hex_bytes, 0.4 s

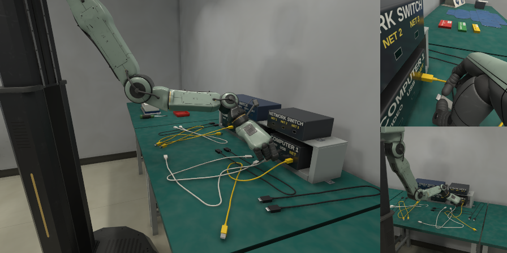R 296 363 739, 47 87 12, 21 2 -98, 2, tips 24 40 130, 24 70 132, 8 54 75, -14 52 67. Base. Camera 1211, -1 30 95, 100 2 0

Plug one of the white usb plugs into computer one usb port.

58797964F920738590FFF7FD8267E580A7CF7F1800800800800800800800800800
